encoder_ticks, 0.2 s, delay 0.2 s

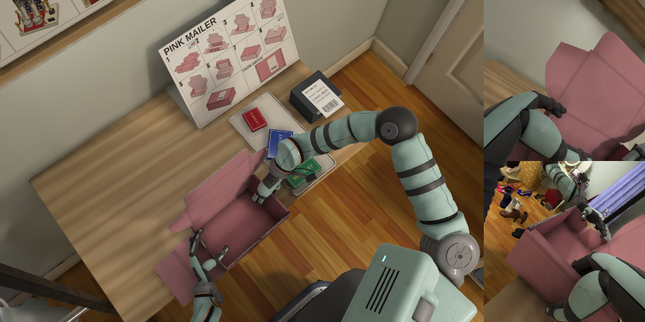R joints 120 43 -133 95 -5 30 81, 491 -62 890, 0 0 -100, 0 100 0, 31, tips 13 17 104, 18 61 105, 3 62 105. L joints 9 45 -21 120 28 -8 99, 478 144 934, 30 -95 -8, -95 -29 -12, 68, tips 16 -1 105, 18 -81 106, 6 -81 105. Torso joints 218. Base. Camera 217 257 2222, 28 -23 -93, -64 -77 0
3409,2539,540,3128,1996,2389,2966,31,13,17,104,18,61,105,3,62,105,2152,2564,1808,3409,2369,1958,3174,68,16,-1,105,18,-81,106,6,-81,105,218,0,0,2048

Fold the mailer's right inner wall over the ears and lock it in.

3416,2562,548,3185,2004,2277,2964,31,13,16,105,18,60,105,4,61,105,2152,2562,1805,3404,2368,1964,3173,65,13,-2,106,18,-80,106,3,-80,105,218,0,0,2048
